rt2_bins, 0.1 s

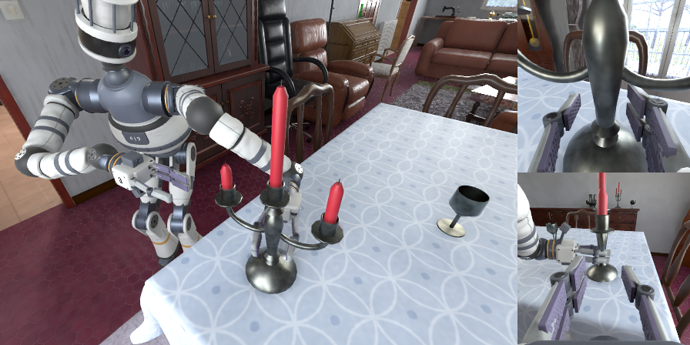R 435 304 913, 34 94 -9, 94 -34 0, 46. L 519 540 844, 98 -13 -14, -14 -99 0, 59. Camera 854 547 1278, -81 -9 -58, -11 99 0

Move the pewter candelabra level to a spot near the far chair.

0 128 128 128 128 128 128 156 118 129 128 128 128 128 129
